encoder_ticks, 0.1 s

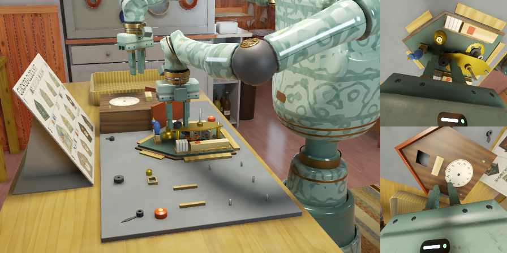R joints 100 40 -104 83 -114 96 -111, 539 -249 175, 0 0 -100, 83 56 0, 21. L joints 74 11 -85 84 104 -108 -159, 454 3 79, 0 0 -100, -100 -6 0, 34. Torso joints 388. Base. Camera 642 1027 475, -20 -91 -36, -98 21 -1
3189,2498,867,2990,755,3142,782,21,2887,2169,1086,3008,3229,816,237,34,388,0,0,2048

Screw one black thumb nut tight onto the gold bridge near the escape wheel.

3189,2498,867,2990,755,3142,782,21,2888,2169,1084,3008,3230,817,251,34,388,0,0,2048
